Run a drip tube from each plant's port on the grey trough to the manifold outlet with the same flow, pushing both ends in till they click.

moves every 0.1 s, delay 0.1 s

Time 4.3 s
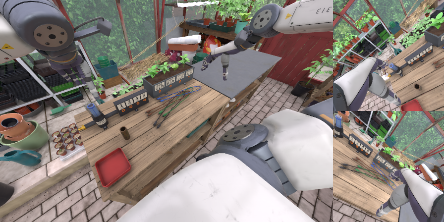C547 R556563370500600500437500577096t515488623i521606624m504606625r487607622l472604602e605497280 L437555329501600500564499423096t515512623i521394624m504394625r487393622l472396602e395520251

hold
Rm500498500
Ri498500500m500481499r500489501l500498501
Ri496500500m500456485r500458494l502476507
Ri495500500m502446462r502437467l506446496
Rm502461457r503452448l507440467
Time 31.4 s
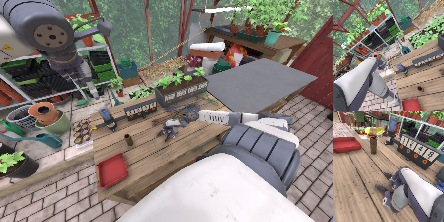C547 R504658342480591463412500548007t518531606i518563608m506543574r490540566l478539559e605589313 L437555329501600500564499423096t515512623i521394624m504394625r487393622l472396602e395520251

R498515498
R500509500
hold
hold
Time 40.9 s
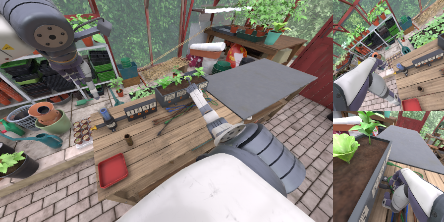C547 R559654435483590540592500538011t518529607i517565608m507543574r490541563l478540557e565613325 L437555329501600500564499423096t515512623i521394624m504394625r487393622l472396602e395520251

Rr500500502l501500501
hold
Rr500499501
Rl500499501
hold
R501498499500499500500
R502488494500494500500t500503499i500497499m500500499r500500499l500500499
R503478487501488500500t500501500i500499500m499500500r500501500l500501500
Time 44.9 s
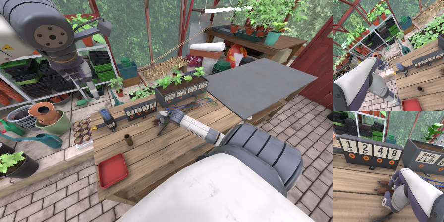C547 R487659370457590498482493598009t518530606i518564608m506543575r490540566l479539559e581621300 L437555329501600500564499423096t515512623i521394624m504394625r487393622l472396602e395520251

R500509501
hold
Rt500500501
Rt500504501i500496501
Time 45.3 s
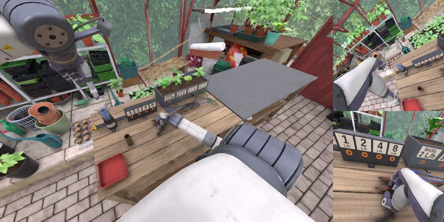C547 R486663370457590500484493599009t518530606i518564607m506543575r490540566l479539559e579623298 L437555329501600500564500423096t515512623i521394624m504394625r487393622l472396602e394520251

hold
Rt499504500i500495500
Rt499503500i500494500
Ri501495500
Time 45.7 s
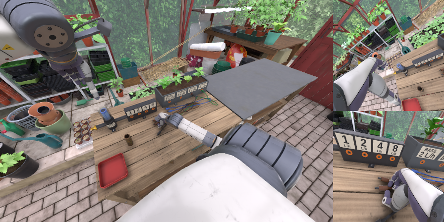C547 R486663370457590500484493599004t518533606i518560608m506543575r490540566l479539559e579623298 L437555329501600500564500423096t515512623i521394624m504394625r487393622l472396602e394520251

Rt500502500i501494500
Rt500502498i501496497m500500499r500500499
Rt501507496i502492495m500500497r500500497l500500498
Rt501511494i502489493
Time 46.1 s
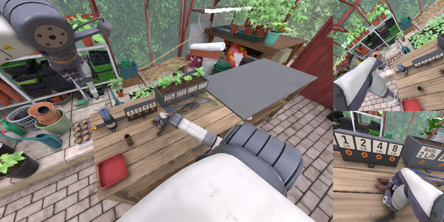C547 R486663370457590500485493599000t518535606i519556609m506543574r490540566l479539559e579623298 L437555329501600500564500423096t515512623i521394624m504394625r487393622l472396602e394520251

Rm500500497r500500497l500500497
Ri501492496m500500497r500500497
Rm500500497r500500497l501501498
Rm500500497r500500497l501501498
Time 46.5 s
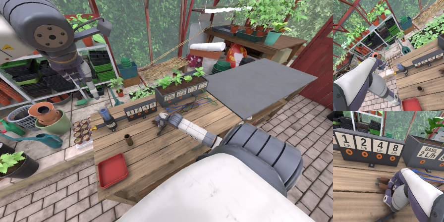C547 R486663370457590500484493599000t518537605i519553606m507543570r490540562l479539556e579623298 L437555329501600500564499423096t515512623i521394624m504394625r487393622l472396602e394520251

Ri502491496m500500497r500500497l500501498
R500497499
R502489497m500500497r500501497l500500498
R507479498500503500500t501509496i501492496m500500497l500501498
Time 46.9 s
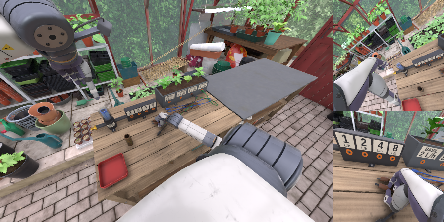C547 R486663370457590499484493599000t517537605i519553607m507543567r490540559l479541554e579623298 L437555329501600500564499423096t515512623i521394624m504394625r487393622l472396602e394520251

R516472500500508500500t501505498i501495498
R526471503499513500500i501496498m500501498r499501499l500501499
R535473507499517500500
R541480510499519500500t501506497i501494497m500501499r499502499
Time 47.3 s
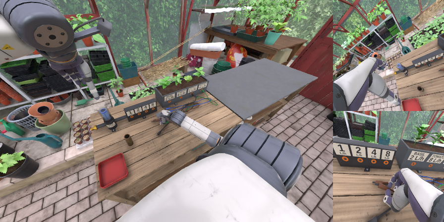C547 R492653370457590503493493600000t517536606i519553607m507544563r490541557l478542552e582622296 L437555329501600500564499423096t515512623i521394624m504394625r487393622l472396602e395520251

R546489512499520500500t501507497i501493497e513497484
R549496512499520501500t501509496i501492496
R551498513499520501500t501508496i501493496
R551500513499519500500t501507497i501494497
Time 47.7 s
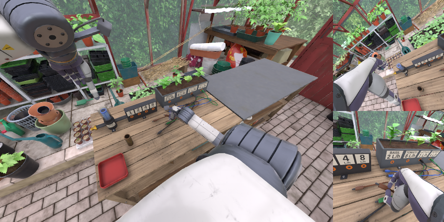C547 R509648375459590513520495598000t517536606i519553608m507545562r490543556l478542551e587621290 L437555329501600500564499423096t515512623i521394624m504394625r487393622l472396602e395521251

R551501514499519500500t501506498i501495498
R551502514499520500500e505500488
R548501514499520500500t501507497e503500492
R544501517499520500500t501506497
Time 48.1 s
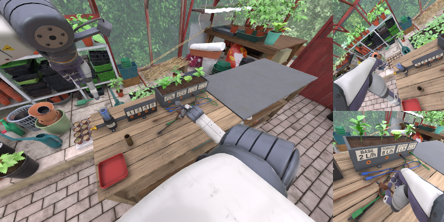C547 R529648380462590522545497589000t517536607i519553608m507545562r490543556l478542551e589621284 L437555329501600500564499423096t515512623i521394624m504394625r487393622l472396602e394521251

R536502521499520500500
R524505527499520500500
R512507533499520500500
R500509539499519500500t501506497i501494496
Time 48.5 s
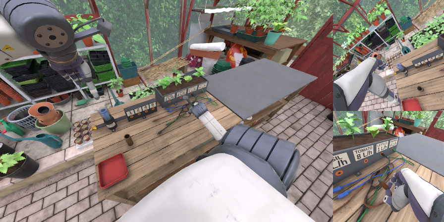C547 R544649388469590530567498574000t517537606i519553609m507545562r490543556l478542551e585623285 L437555329501600500564500423096t515512623i521394624m504394625r487393622l472396602e394520251

R491510544499520500500e458507543
R486510544499519500500
R485509542500517500500t501507497i502493496
R487508535500514500500t501508497i502492495
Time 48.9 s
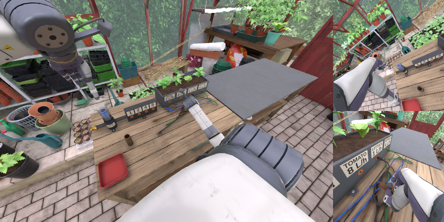C547 R543652404477591536584500554000t517537606i519553609m507545562r490543556l478542551e570626300 L437555329500600500564500423096t515512623i521394624m504394625r487393622l472396602e394520251

R490506527500511500500t501509496i502490494
R493504517500507500500t501510495i501489493
R497502508500504500500t501506497i501492495
Rt501505498i501494496
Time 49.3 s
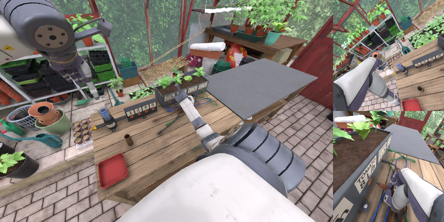C547 R539655416483591538591500541000t517538606i519553609m507545562r490543556l478542551e557625311 L437555329500600500564500423096t515512623i521394624m504394625r487393622l472396602e395520251

hold
hold
R497503504500499500500
R495506507500498500500
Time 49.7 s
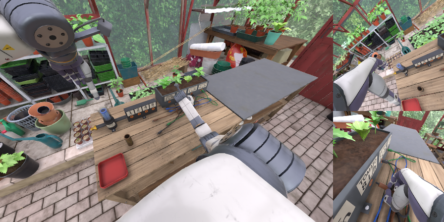C547 R538655416483591539592500539000t517538606i519554609m507545562r490543556l478542551e556624312 L437555329501600500564499423096t515512623i521394624m504394625r487393622l472396602e394520251

R494505509
R496501508
R497495506
R499492504
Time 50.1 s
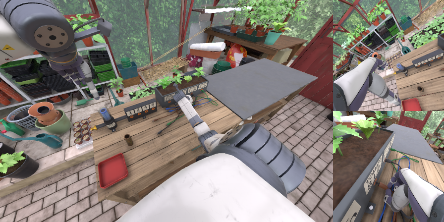C547 R537657419483591538591500541000t517538606i519554609m507545562r490543556l478542551e554624314 L437555329501600500564499423096t515512623i521394624m504394625r487393622l472396602e395520251

R499491504
R497492505t502507497i502492495
R495494507t502508496i502491494
R493496509t502509496i502489494
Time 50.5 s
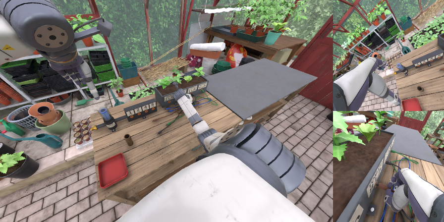C547 R536654421483591538591500541000t517538606i519554609m507545562r490543556l478542551e553623316 L437555330501600500564500423096t515512623i521394624m504394625r487393622l472396602e394520251

R492497511t502510495i502488492
R491497511t502511494i502487491
R489497512t503510495
R487498512
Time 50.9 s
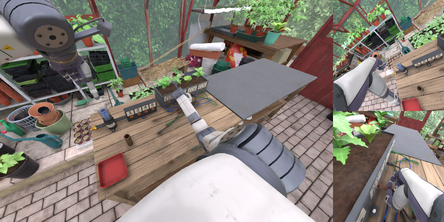C547 R535654422483591538592500540000t515539605i519555610m507545562r490543556l478542551e551622318 L436555330500600500564500423096t515512623i521394624m504394625r487393622l472396602e394521252

R488498510501499500500
hold
hold
hold
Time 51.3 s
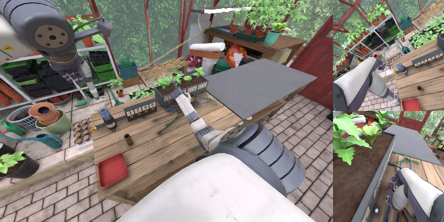C547 R534654423484591538592500540000t514539605i518556609m507545562r490543556l478542551e550622319 L436555330500600500564500423096t515512623i521394624m504394625r487393622l472396602e394521252

hold
R493499506e502498503
R496499503
R499500500
R501500498
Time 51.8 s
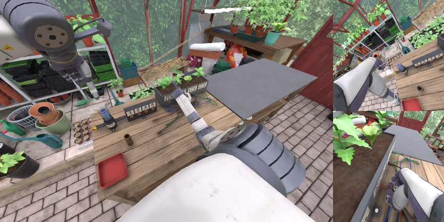C547 R534654423483591539592500540000t514539605i518556609m507545562r490543556l478542551e552622318 L437555330500600500564500423096t515512623i521394624m504394625r487393622l472396602e394520252

R501499498
hold
hold
hold
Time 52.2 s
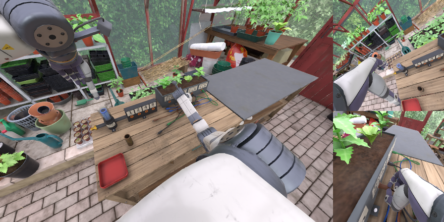C547 R535654422483591539591500541000t516539605i519555610m507545562r490543556l478542551e553622316 L437555329501600500564499423096t515512623i521394624m504394625r487393622l472396602e394520251

Rt502505497i501492494m500500503r500499502l500499501
Rt502496502i500502497m500499506r500499504l501497503
Rt501491502i499509498m500501508r501497507l501498507
Rt501490503i499509499m500499508r500498507
Rt501492501l500500504
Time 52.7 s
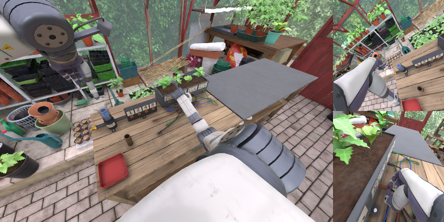C547 R535653422483591539591500541001t517536606i518558607m507544568r490541560l479539555e553622317 L437555329501600500564499423096t515512623i521394624m504394625r487393622l472396602e395520251

R500501500t501497499m499499503r500500502
Rt500500499r500500502l500500501
hold
hold
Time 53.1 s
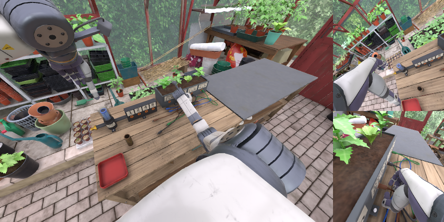C547 R535653422483591539591500541011t518529606i517565608m506543574r490540566l478539559e553622316 L437555329501600500564499423096t515512623i521394624m504394625r487393622l472396602e395520251

R501490496500492500500t500501499i500498499
R503480491500484500500t500505498i501495498m500500499r500501498l501500499
R503479483500479500500t500502499i500498499m501500500r500501500l501500500
R501487476500479500500t500506498i501495498m500500498r500501498l500500498
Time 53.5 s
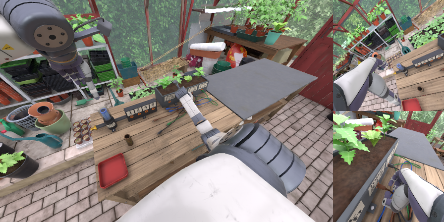C547 R536649419478591536585500552006t518532605i518562607m506543573r490540565l479539559e558622315 L437555329501600500564499423096t515512623i521394624m504394625r487393622l472396602e395520251

R498494471500479500500t500500501i500499500m500500501r500500501l500500501
R495496470500479500500t500503499i500496499m500500499r500500498l500500499e535499476
R491498471500479500500t500497502i500502502m500501502r500500501l500500501e533497479
R487499474500479500500r500500501e528495483
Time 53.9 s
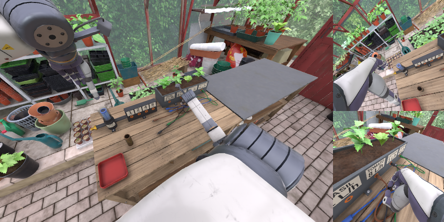C547 R534646408469591528567500574002t518535605i518559606m506543573r490540565l479539558e571623306 L437555329501600500564499423096t515512623i521394624m504394625r487393622l472396602e395520251

R482500478500479501500
R478500482500479501500
R473501485500479500500
R470501487500480500500
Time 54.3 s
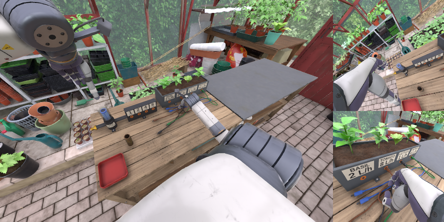C547 R527646399462591519543499590007t518532607i518562608m506544574r490540566l478539559e580621300 L437555329501600500564499423096t515512623i521394624m504394625r487393622l472396602e394520251

R470502487499480500500
R470501487499479500500
R470501487500479500500
R470501488500479501500
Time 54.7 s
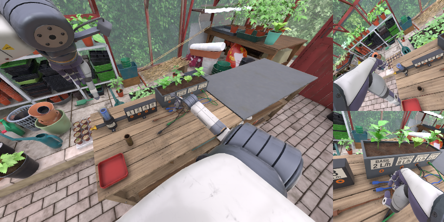C547 R515646394459591507517500599007t518531607i518562608m506544574r490540566l478539559e583619302 L437555329501600500564499423096t515512623i521394624m504394625r487393622l472396602e395520251

R469502487500479501500
R470501487500479500500e504489515
R471502487500479500500
R473504486500479500500
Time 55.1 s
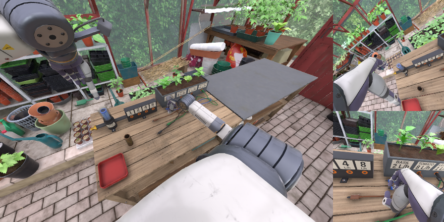C547 R503647388459591496489500599007t518531607i518562608m506544574r490540566l478539559e584616307 L437555329501600500564499423096t515512623i521394624m504394625r487393622l472396602e395520251

R473508484500479501500
R474510483500480501500
R476511483500481501500
R480511484500483500500
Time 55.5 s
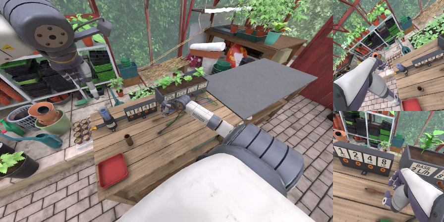C547 R492650382461591484462500592007t518531607i518562608m506544574r490540566l478539559e584613312 L437555329501600500564500423096t515512623i521394624m504394625r487393622l472396602e395520251

R488507490500489500500
hold
hold
R500500500
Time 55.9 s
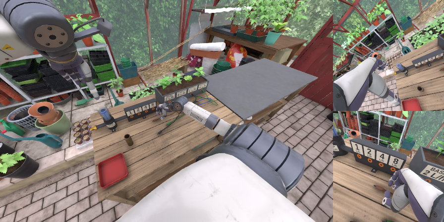C547 R488653378463591479450499587007t518531607i518562608m506544574r490540566l478539559e582612314 L437555329501600500564499423096t515512623i521394624m504394625r487393622l472396602e394520251

hold
R497505500499501500500
R492512500499502500500
R488519500499503500500
R489521500500504500500
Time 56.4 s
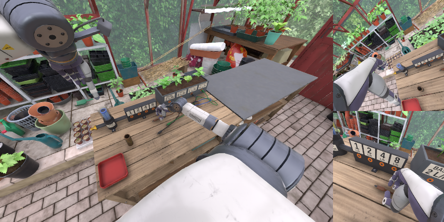C547 R486656378463590479452500588007t518531607i518562608m506544574r490540566l478539559e579614314 L437555329501600500564499423096t515512623i521394624m504394625r487393622l472396602e394520251

R492520500
R497517500
R500512501
R500506500
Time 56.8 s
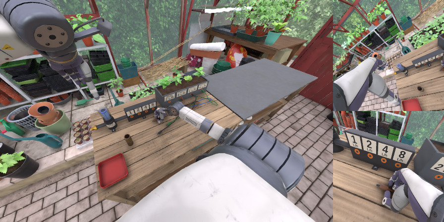C547 R484663378462590480454500589007t518531607i518562608m506544574r490540566l478539559e576617312 L437555329501600500564499423096t515512623i521394624m504394625r487393622l472396602e395520251

Ri499501500
hold
Rt499505500i500495500
hold
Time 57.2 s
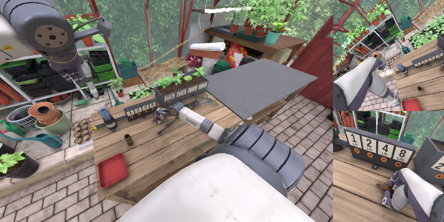C547 R484663378462590480454500589006t518532606i518562608m506544574r490540566l478539559e576617312 L437555329501600500564500423096t515512623i521394624m504394625r487393622l472396602e394520251

hold
Rt500498500i500499500
Rt500501498i500497498m500500499r500500499
Rt501505497i502493496m500500497r500500497l501500497
